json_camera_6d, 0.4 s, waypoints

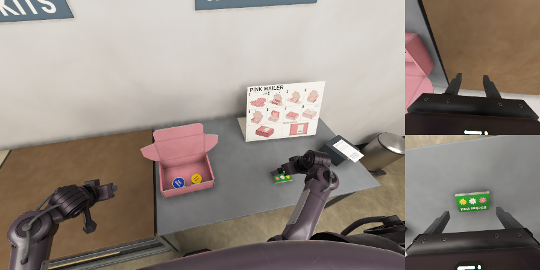R 387 171 785, -5 39 92, -99 13 -11, 110. L -361 207 635, -11 18 98, -97 17 -15, 50. Base. Head -12 50. Camera 772, 0 -63 -77
{"right": {"position": [0.387, 0.171, 0.785], "rotation": [0.163, 0.913, -0.374, -0.985, 0.131, -0.111], "gripper": 0.110}, "left": {"position": [-0.361, 0.207, 0.635], "rotation": [0.195, 0.968, -0.155, -0.974, 0.173, -0.146], "gripper": 0.050}, "base": [0.000, 0.000, 0.000], "head": [-0.202, 0.881]}

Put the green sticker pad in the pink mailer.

{"right": {"position": [0.386, 0.198, 0.816], "rotation": [0.163, 0.913, -0.374, -0.985, 0.130, -0.112], "gripper": 0.100}, "left": {"position": [-0.361, 0.207, 0.635], "rotation": [0.196, 0.968, -0.154, -0.974, 0.174, -0.145], "gripper": 0.050}, "base": [0.000, 0.000, 0.000], "head": [-0.201, 0.881]}
